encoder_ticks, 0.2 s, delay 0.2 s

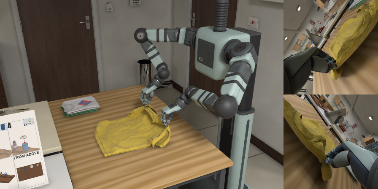R joints 98 35 5 137 -66 62 -102, 385 -184 101, 22 4 -97, 96 16 22, 0, tips 12 31 105, 18 41 105, 4 40 105, -10 38 103. L joints 58 38 78 131 10 86 -76, 385 57 97, 21 -1 -98, -97 14 -21, 0, tips 12 -32 104, 18 -42 105, 3 -41 105, -10 -38 103. Torso joints 790. Base. Camera 978 1209 832, -34 -85 -41, -92 39 -3
3161,2447,2101,3610,1291,2759,890,0,12,31,105,18,41,105,4,40,105,-10,38,103,2710,2485,2937,3543,2165,3032,1178,0,12,-32,104,18,-42,105,3,-41,105,-10,-38,103,790,0,0,2048

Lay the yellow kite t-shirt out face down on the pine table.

2990,2547,2228,3638,1133,2750,592,0,18,67,83,15,19,93,4,29,99,-10,39,103,2708,2469,2890,3563,2143,3076,1198,0,18,-67,84,15,-20,94,4,-31,99,-10,-38,102,789,0,0,2048
